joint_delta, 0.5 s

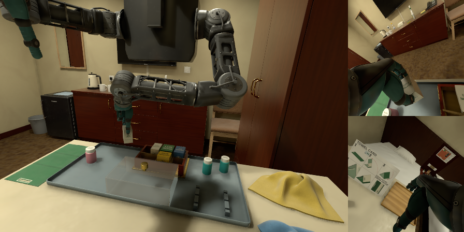R joints 90 33 -83 94 -122 79 -118, 629 -92 1212, 0 0 -100, 100 0 0, 96, tips 15 -12 123, 21 106 124, 4 106 125, -13 107 122. L joints 39 16 -77 102 78 -82 -71, 241 -77 936, -1 -2 -100, 85 52 -2, 50, tips 15 -15 124, 24 -80 125, 6 -79 125, -10 -42 56. Torso joints 489. Camera 862 239 1204, -94 -18 -30, -20 98 4

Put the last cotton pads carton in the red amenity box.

L539523471500558395317485t501483498i499509499m500509498r500501500
